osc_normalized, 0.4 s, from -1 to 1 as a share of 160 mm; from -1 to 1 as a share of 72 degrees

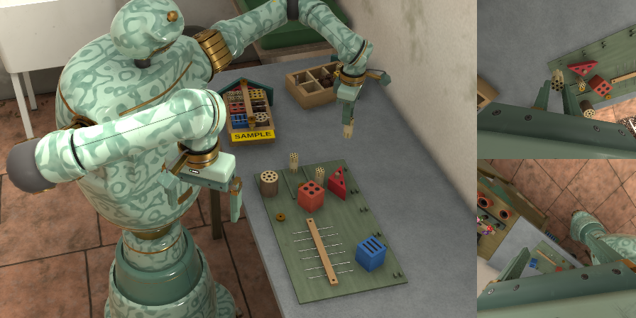R 441 -261 456, -1 0 -100, -96 -26 1, 110. L 394 421 195, 1 -1 -100, 20 -98 1, 24. Base. Camera 953 -844 1262, -44 60 -67, 81 58 -2

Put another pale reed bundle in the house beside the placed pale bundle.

[0.000, 0.000, 0.000, 0.000, 0.000, 0.000, -1.00, -0.317, 0.473, -0.004, -0.003, 0.002, 0.006, 0.64, 0.000, 0.000, 0.000]
